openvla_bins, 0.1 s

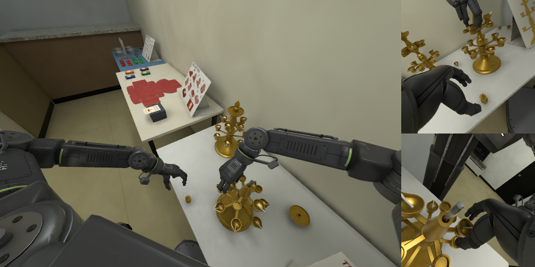R 107 187 486, 3 71 70, -82 42 -40, 50, tips 13 7 104, 20 70 105, 5 70 105, -8 33 52, -18 33 48. L -102 219 566, 13 88 45, -93 26 -25, 50, tips 13 -8 105, 20 -70 105, 5 -71 105, -8 -34 55, -18 -33 50. Base. Camera 1441, 0 -70 -72

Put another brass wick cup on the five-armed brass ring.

128 128 128 128 128 128 159 128 128 128 128 128 128 128 128 128 128 128 129 128 128 129 128 128 128 128 128 128 158 128 128 128 128 128 128 128 128 128 128 128 128 128 128 128 128 128 128
